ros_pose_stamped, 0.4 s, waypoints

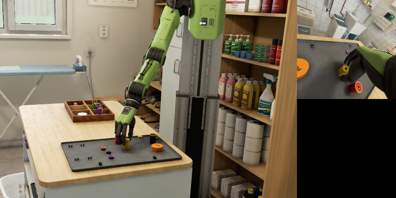R 643 -343 43, 3 -1 -100, 92 -39 3, 41, tips 15 19 124, 24 75 126, 7 75 126, -10 40 66. Base. Camera 2068 -177 574, -97 -5 -24, -7 100 5
pose: {position: {x: 0.6431, y: -0.3426, z: 0.0432}, orientation: {x: 0.834, y: 0.551, z: 0.007, w: 0.012}}
gripper: {position: 0.0413}
thumb: {thumb_x: 0.0151, thumb_y: 0.0188, thumb_z: 0.1244}
index: {index_x: 0.0237, index_y: 0.0752, index_z: 0.1257}
middle: {middle_x: 0.0066, middle_y: 0.0751, middle_z: 0.1257}
ring: {ring_x: -0.0100, ring_y: 0.0401, ring_z: 0.0662}
base: {forward: 0.0000, left: 0.0000, turn_left: 0.000}

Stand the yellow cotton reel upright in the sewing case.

pose: {position: {x: 0.6426, y: -0.3428, z: 0.0431}, orientation: {x: 0.834, y: 0.552, z: 0.008, w: 0.011}}
gripper: {position: 0.0302}
thumb: {thumb_x: 0.0151, thumb_y: 0.0238, thumb_z: 0.1244}
index: {index_x: 0.0236, index_y: 0.0687, index_z: 0.1257}
middle: {middle_x: 0.0066, middle_y: 0.0687, middle_z: 0.1257}
ring: {ring_x: -0.0100, ring_y: 0.0399, ring_z: 0.0654}
base: {forward: 0.0001, left: 0.0000, turn_left: 0.000}
